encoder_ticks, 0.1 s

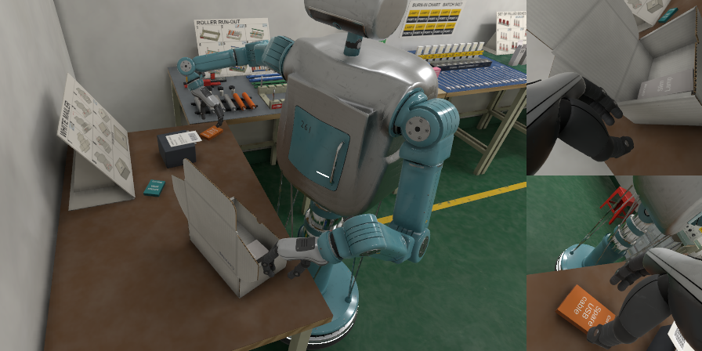R joints -53 55 53 92 100 -105 -130, 130 -548 68, 0 0 -100, -26 96 0, 68, tips 15 6 124, 21 88 125, 4 89 125. L joints 9 14 6 128 49 -90 -31, 417 190 113, 14 -15 -98, -66 72 -21, 29, tips 15 -25 124, 21 -69 125, 4 -69 125. Torso joints 313. Base. Camera 789 501 766, -53 -58 -62, -77 64 7
1449,2675,2654,3093,3191,857,568,68,15,6,124,21,88,125,4,89,125,2151,2204,2121,3508,2602,1021,1693,29,15,-25,124,21,-69,125,4,-69,125,313,0,0,2048

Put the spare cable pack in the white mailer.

1454,2678,2639,3086,3185,864,556,68,15,6,124,21,87,125,4,90,125,2151,2204,2121,3508,2602,1021,1693,29,15,-24,124,21,-69,125,4,-69,125,313,0,0,2048
